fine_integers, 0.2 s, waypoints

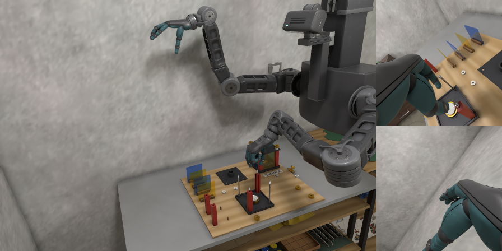R 666 -286 709, 59 -6 -80, 80 -7 59, 96, tips 15 -12 123, 21 106 124, 4 106 125, -13 107 122. L 392 -12 181, 2 0 -100, -99 13 -2, 19, tips 15 -23 124, 15 -71 126, 6 -44 74, -10 -41 66. Base. Camera 936 878 830, -25 -88 -39, -94 32 -10
66616,-28621,70922,19219,17674,5751,9600,1494,-1205,12306,2112,10566,12424,394,10634,12532,-1255,10669,12162,39249,-1229,18087,-20555,23515,-165,1899,1511,-2317,12434,1544,-7074,12579,639,-4359,7432,-989,-4052,6555,0,0,0

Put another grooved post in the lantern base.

66606,-28610,70915,19219,17672,5750,9600,1492,-1200,12307,2112,10562,12425,393,10631,12533,-1256,10666,12164,41682,-295,18388,-18869,24898,-184,1860,1495,-2330,12434,1532,-7044,12578,635,-4369,7453,-988,-4014,6500,4,-3,0
